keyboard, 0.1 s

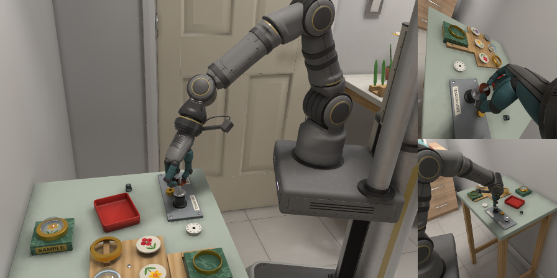R -48 482 727, 3 100 -2, -57 0 -82, 13, tips 14 21 91, 15 56 92, 5 37 55. Base. Camera 1368, 2 45 89, 100 -4 0

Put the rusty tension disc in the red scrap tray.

> a2 r8 x13
